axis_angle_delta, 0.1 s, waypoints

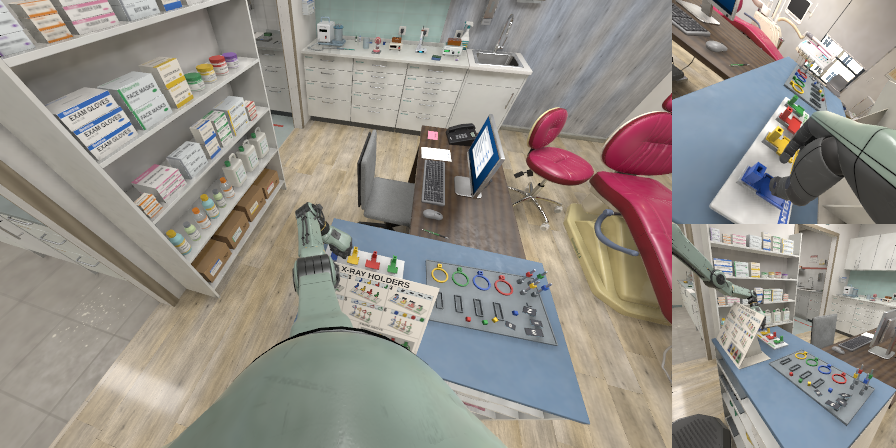R 679 0 60, -1 0 -100, -24 -97 1, 14, tips 20 33 149, 20 79 150, 8 53 90, -13 48 79. Base. Camera 107 2 943, 64 2 -77, 3 -100 0

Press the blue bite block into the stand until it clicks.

position: 0.0 0.0 -0.4; gripper: 1.5; thumb: 0.1 -0.1 0.0; index: 0.0 0.0 0.0; middle: 0.0 0.0 0.0; ring: 0.0 0.0 -0.1
base: 0.0 0.0 0.0
